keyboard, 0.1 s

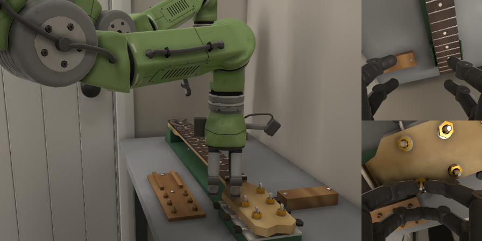R 75 308 703, -1 100 0, -7 0 -100, 7, tips 19 -12 131, 18 11 131, -18 5 129, -18 -5 129. L 61 207 1162, 0 100 0, -100 0 3, 66, tips 19 41 146, 18 -41 146, -18 -41 146, -18 41 146. Base. Camera 1222, 0 24 97, 100 0 0

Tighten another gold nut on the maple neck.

R> w1 e1 x7
